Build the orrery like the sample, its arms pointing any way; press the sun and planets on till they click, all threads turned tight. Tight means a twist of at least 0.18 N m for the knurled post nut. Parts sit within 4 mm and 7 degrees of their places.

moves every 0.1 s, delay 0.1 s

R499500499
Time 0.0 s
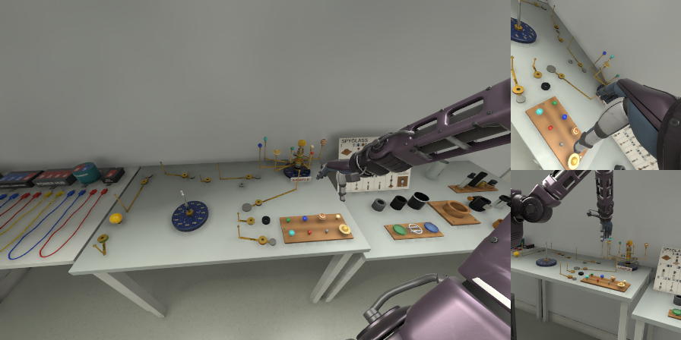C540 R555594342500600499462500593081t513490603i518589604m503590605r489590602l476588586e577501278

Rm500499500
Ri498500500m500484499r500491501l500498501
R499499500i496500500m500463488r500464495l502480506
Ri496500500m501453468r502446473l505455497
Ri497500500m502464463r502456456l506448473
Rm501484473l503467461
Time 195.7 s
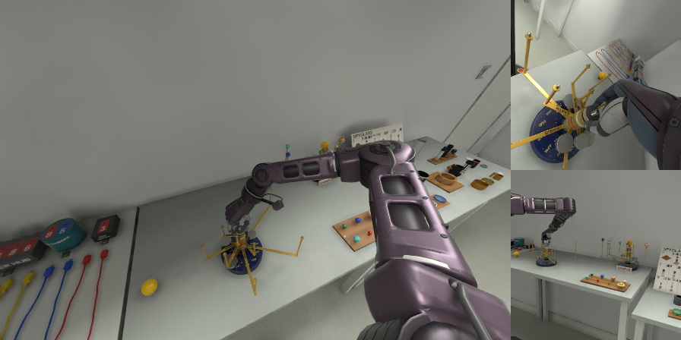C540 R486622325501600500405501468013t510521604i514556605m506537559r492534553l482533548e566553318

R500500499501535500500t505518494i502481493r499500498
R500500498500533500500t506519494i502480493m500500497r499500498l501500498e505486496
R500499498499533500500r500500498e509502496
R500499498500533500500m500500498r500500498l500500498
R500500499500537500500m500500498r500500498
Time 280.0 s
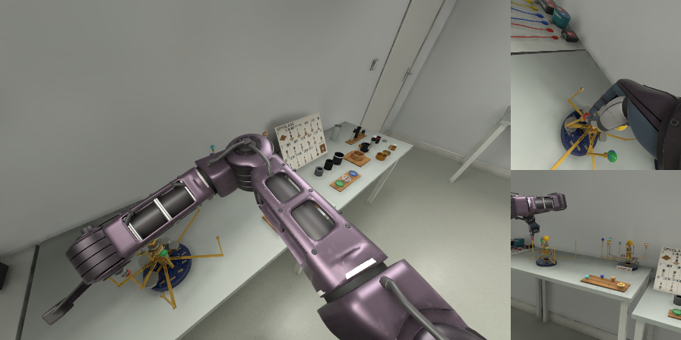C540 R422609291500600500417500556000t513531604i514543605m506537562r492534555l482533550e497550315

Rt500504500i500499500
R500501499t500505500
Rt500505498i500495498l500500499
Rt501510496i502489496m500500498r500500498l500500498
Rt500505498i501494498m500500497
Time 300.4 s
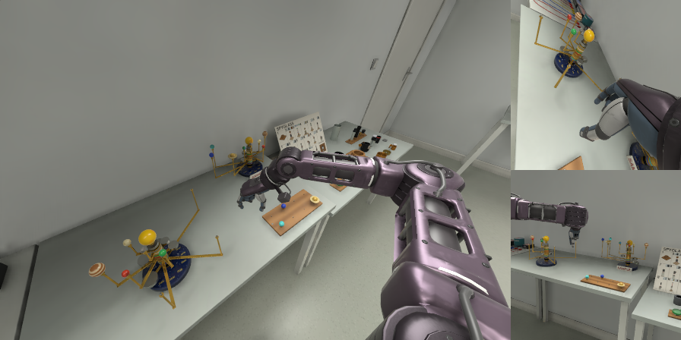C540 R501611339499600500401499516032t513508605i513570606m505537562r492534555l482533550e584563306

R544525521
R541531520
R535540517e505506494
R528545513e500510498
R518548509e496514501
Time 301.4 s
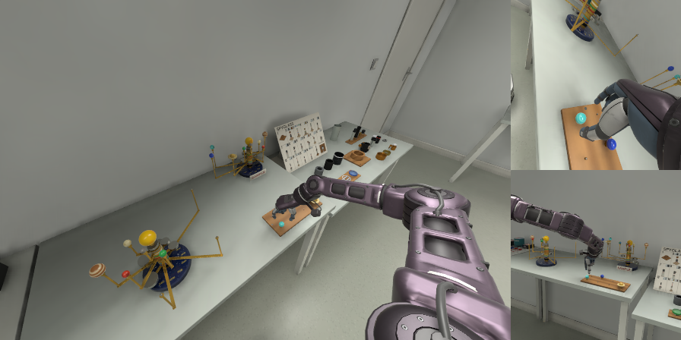C540 R525645351500600500401500516032t513508605i513570606m505537562r492534555l482533550e586573302

hold
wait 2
R499499499
R498498499
hold
hold
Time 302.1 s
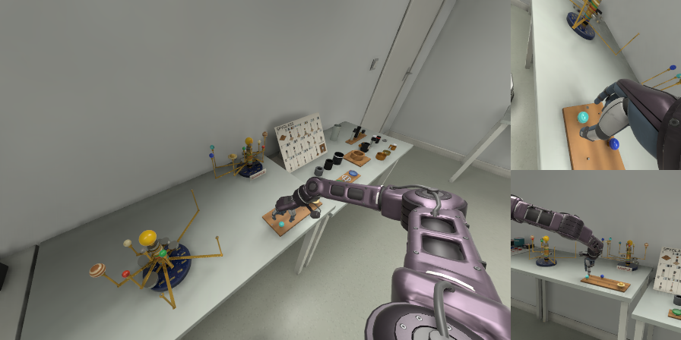C540 R525645351500600500401500516032t513508605i513570606m505537562r492534555l482533550e586573303

hold
R498506499t500505500i500496500
R497512499
R497516499i500496500
R499515500t500504500i500495500
R499512499500500500500t500504500i500495500
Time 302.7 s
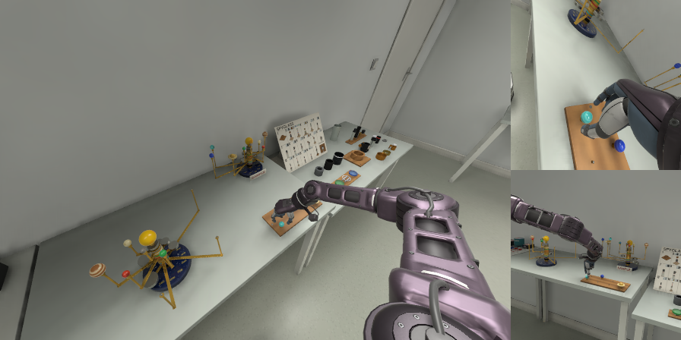C540 R525651351500600500401500516025t513513605i513565606m505537562r492534555l482533550e584576303

R499508499t500504500i500494500
Rt500505500i500494500
Rt500505500i500494500
Rt500505500i500494500
Rt500506500i500494500
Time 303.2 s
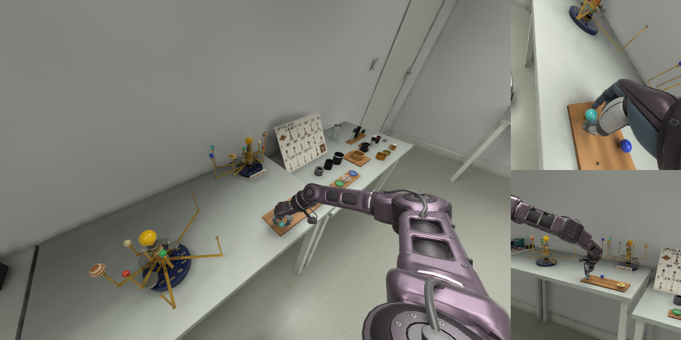C540 R524653351500600500401500516014t513520605i513556606m505537562r492534555l482533550e583577304

Rt500506500i500494500
Rt500501500i500493500
Rt500504498i500494498
Rt500508498i501492497m500500497r500500498l501500498
Ri501494497
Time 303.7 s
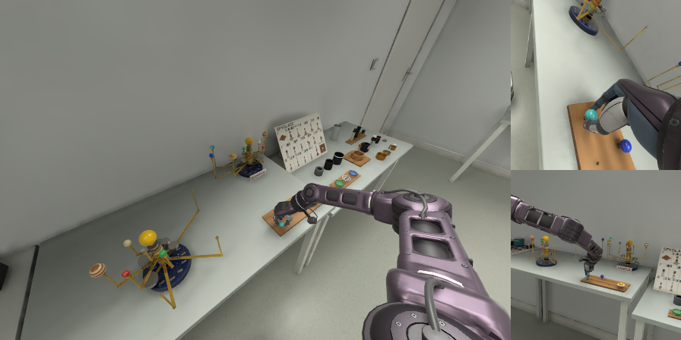C540 R524653351500600500401500516010t513521605i513552606m505537562r492534555l482533550e583577304

R500495499t501511498i501492498r500500497
R499487499t501510498m500500497l500500498
R496475497r500500498
R491463494
R482456488i502490497m500500497r500500498l500500498e508479498
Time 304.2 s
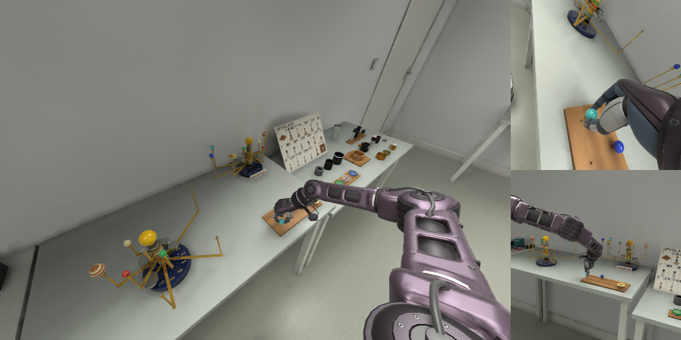C540 R523644350500600500401500516010t512523605i513553606m506537558r492534552l482533547e586573303

R473455482500500501500e506480499
R466458477
R461463474500500501500
R458468473500500501500i501491498r500501499l500501499
R456472471500500502500
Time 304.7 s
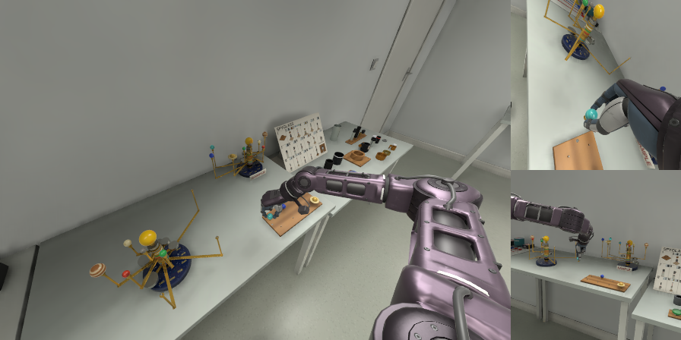C540 R507625339499600501401499516010t512523605i513553606m506537555r492534550l482533545e586566304

R455474470
R454476470500500502500
R454477470e475495519
R454477470500500502500e471494520
R455478471e469495520
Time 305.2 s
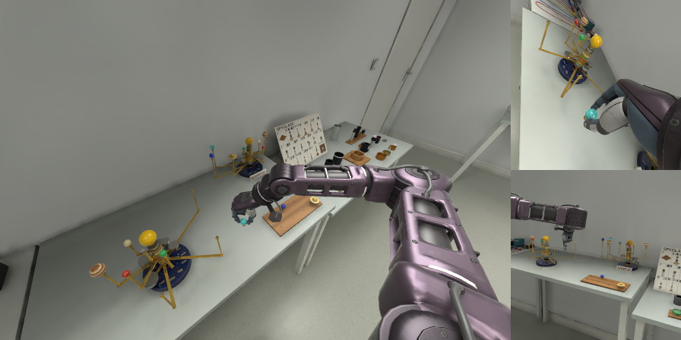C540 R485613325496600501401496516010t512523605i513553606m506537555r492535549l482534545e575564313

R457480472499500502500e465496519
R466488477
R479500486500500501500
R491505493
R498505497
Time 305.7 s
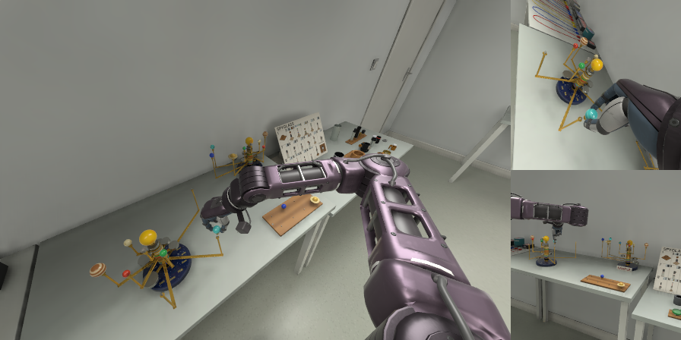C540 R471609316494600501401494516010t512523605i513553606m506537555r492535549l482534545e563564319

hold
hold
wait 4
R499501500
hold
R499500499
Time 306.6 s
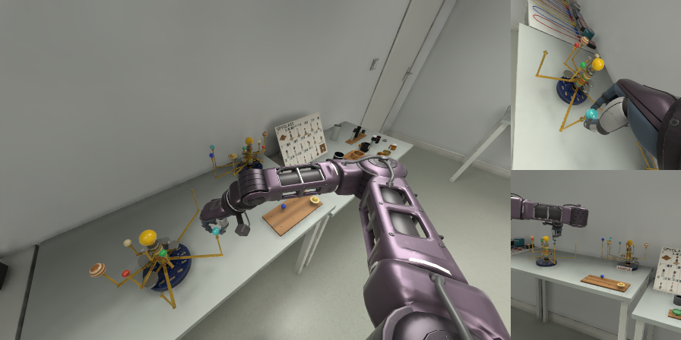C540 R471610316494600501401494516010t512523605i513553606m506537555r492535549l482534545e563564319

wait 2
R499501499
R499503498
R499504498t502509498r500501500
R499505498
R499505499
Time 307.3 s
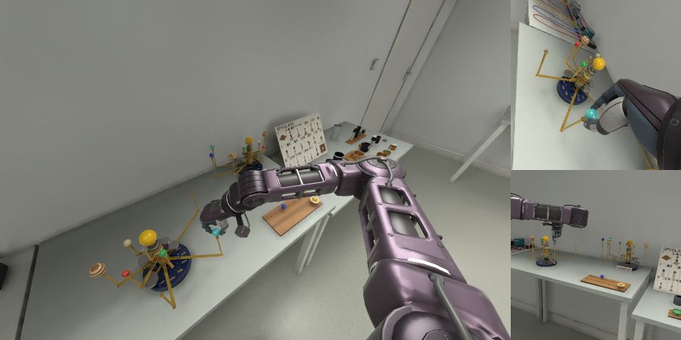C540 R471611316494600501401494515010t513523605i513553606m506537555r492535549l482534545e563565319

R500504499
R500503499
hold
hold
hold
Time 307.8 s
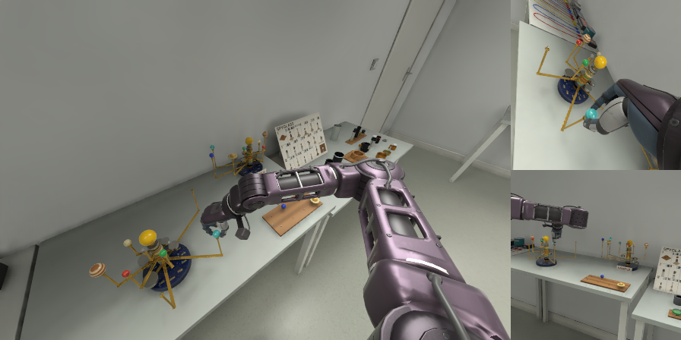C540 R471612316494600501401494515010t513523605i513553606m506537555r492535549l482534544e563566318

Ri501491497
R499499499t500504499i500496499
Rt500499500i500501500
Rt500498500i500502500
Rt500496500i500504500
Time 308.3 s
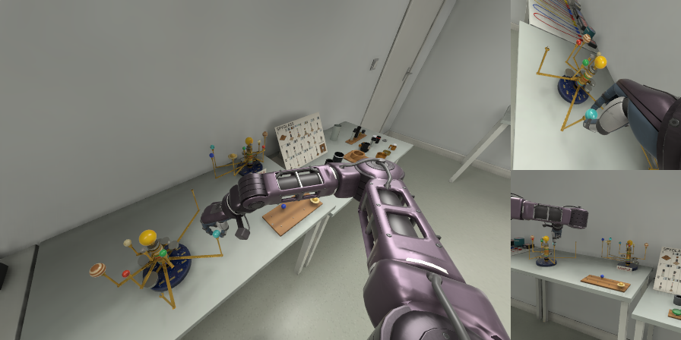C540 R471612316494600501401494515011t513521605i513554606m506537555r492535549l482534544e563566319

Rt500493499i500509499m500500502r500500502l500500501
Rt500496499i500507499m500501503
Rt499500500i500504500m500499505
Ri499500500m500500505r500500502l501498503
R500494499500500498500i500499500m500499504
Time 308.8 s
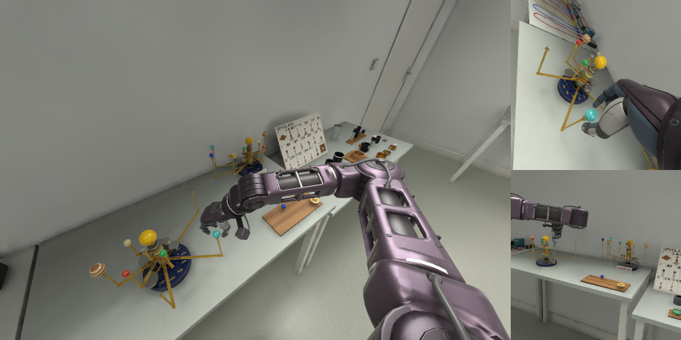C540 R471612316494600501401494515020t513517604i513562606m506537559r492535551l482534546e563566319

R500486499499500495500t500501500
R499485499499500494500r500500502l500500502
R499491499
R499497499
Rr500499501l500500501
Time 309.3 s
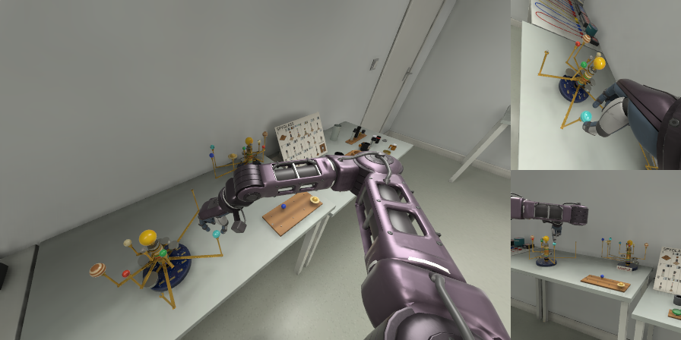C540 R471608316500600500401500516017t512518605i513561606m506536562r492535554l482532549e561562320

hold
Rt500505500i500495500r500499501
hold
R499500499t500505500i500494500
Rt500505500i500494500
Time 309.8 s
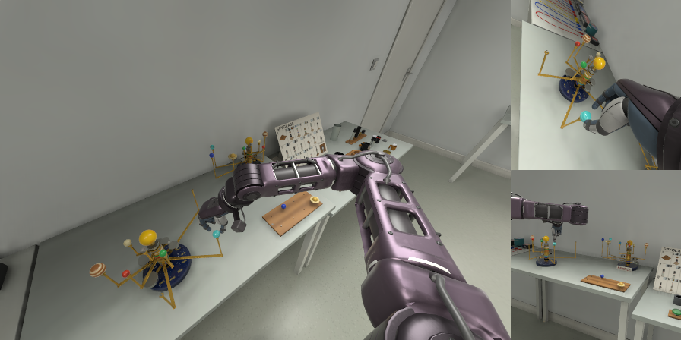C540 R471608316500600500401500516011t513523605i513556606m506536562r492534555l482532550e561562320

Rt500504500i500494500
Rt500505500i500494500
Rt500505500i501494500
Rt500505500i501494500
Rt500505500i501494500
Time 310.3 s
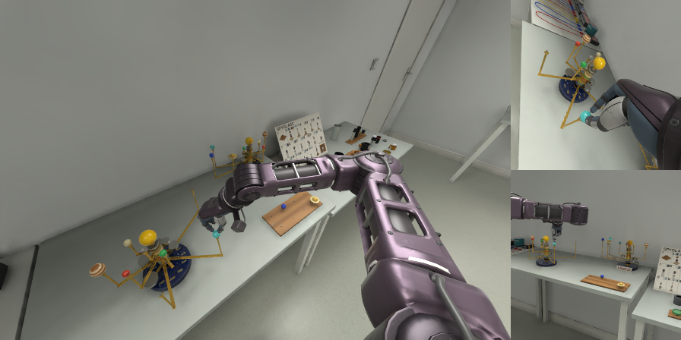C540 R471608316500600500401500516000t513530605i514547606m506536562r492534555l482532550e561562320

Rt500505500i501495499
Rt500505500i500496499
Rt500503499i500495499
R499500499t500506498i500495499m500500499r500500499l500501499
Rm500500498r500500498l500501498
Rt501506498m500500497r500500497
R500501499l500500498
